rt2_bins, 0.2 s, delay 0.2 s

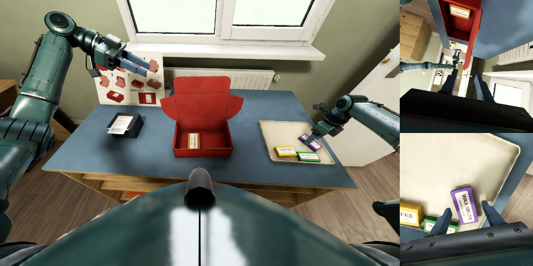R 485 -531 33, 0 0 -100, 45 -89 -1, 70. L 559 185 332, 3 -87 -50, 100 3 -1, 40. Base. Head 0 50. Camera 106 0 534, 64 0 -76, 0 -100 0

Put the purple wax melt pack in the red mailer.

0 128 128 127 128 128 128 93 128 128 128 128 128 128 163 128 128 128 128 128
